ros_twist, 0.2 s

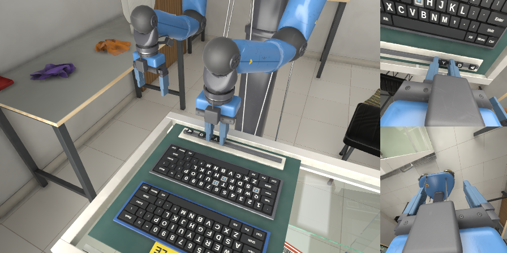R 437 -176 1017, 1 0 -100, 0 -100 0, 94. L 545 136 1028, 0 0 -100, 16 -99 0, 26. Base. Camera 978 360 1485, -62 -44 -66, -56 83 -2

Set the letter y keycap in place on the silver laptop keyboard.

right_twist: {linear: {x: 0.000, y: 0.000, z: 0.000}, angular: {x: 0.00, y: 0.00, z: 0.00}}
right_gripper: {position: 0.094}
left_twist: {linear: {x: 0.001, y: 0.000, z: -0.002}, angular: {x: 0.00, y: 0.00, z: 0.00}}
left_gripper: {position: 0.013}
cmd_vel: {linear: {x: 0.000, y: 0.000}, angular: {z: 0.00}}
